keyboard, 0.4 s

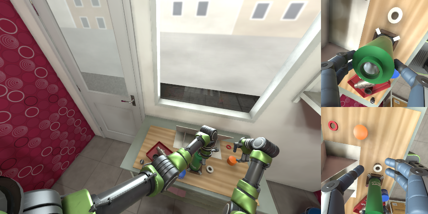R 504 737 358, 0 100 0, 0 0 -100, 42, tips 0 -30 146, 12 29 146, -12 29 146. L 272 779 378, 1 97 24, -3 24 -97, 70, tips 0 44 145, 12 -42 146, -12 -44 147. Base. Camera 982, 0 66 75, 100 0 0

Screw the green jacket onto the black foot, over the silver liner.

L> a2 f1 e50 x15 middle 0 -1 0
